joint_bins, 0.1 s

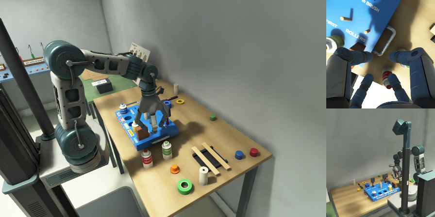R joints 86 -96 3 118 -1 59 115, 380 -109 144, -1 1 -100, -24 -97 0, 54, tips 0 -36 157, 36 0 157, 0 36 157, -36 0 157. Torso joints 573. Base. Camera 132 -776 676, 35 77 -53, 88 -46 -8

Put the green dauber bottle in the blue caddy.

130 139 134 124 126 126 102 86 128 128 128 128 128 128 128 128 128 128 128 128 128 128 128 128
